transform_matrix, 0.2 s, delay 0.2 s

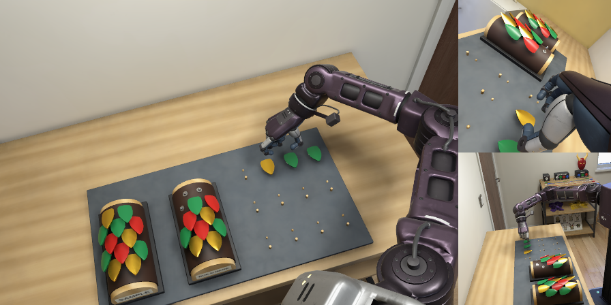R 466 -308 93, -13 10 -99, 43 90 3, 26, tips 13 13 90, 13 66 91, 5 36 63, -8 34 55, -18 33 50. Base. Camera 70 112 961, 46 -32 -83, -66 -75 -8
matrix: -0.895 0.426 -0.134 0.466 0.416 0.904 0.099 -0.308 0.163 0.033 -0.986 0.093; gripper: 0.026; thumb: 0.013 0.013 0.090; index: 0.013 0.066 0.091; middle: 0.005 0.036 0.063; ring: -0.008 0.034 0.055; little: -0.018 0.033 0.050
base: 0.000 0.000 0.000

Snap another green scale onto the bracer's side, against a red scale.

matrix: -0.896 0.425 -0.128 0.450 0.415 0.905 0.097 -0.394 0.158 0.034 -0.987 0.053; thumb: 0.013 0.012 0.091; middle: 0.005 0.036 0.062; little: -0.018 0.033 0.049
